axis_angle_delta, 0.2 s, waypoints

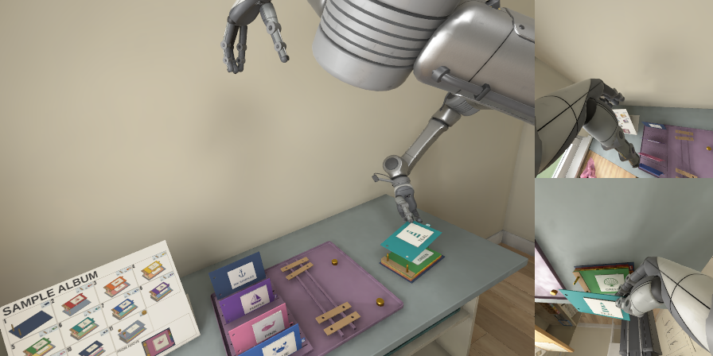R 406 -279 107, -33 93 -15, -14 -20 -97, 0, tips 17 44 134, 25 56 136, 7 58 135, -11 52 131. L 691 73 706, 0 0 -100, -100 0 0, 104, tips 9 10 133, 25 -112 135, 6 -113 135, -11 -113 131. Base. Camera 379 609 690, 51 -77 -38, -86 -48 -18

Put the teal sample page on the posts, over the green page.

right position: 0.0 0.0 -0.8; rotation: -0.34 -0.91 0.23 0.5; thumb: -0.2 1.7 -0.7; index: -0.2 -1.1 -0.5; middle: -0.1 -0.5 -0.3; ring: 0.0 0.0 0.0
left position: 0.0 0.1 0.0; rotation: -0.76 -0.65 0.04 0.1
base: 0.0 0.0 0.0
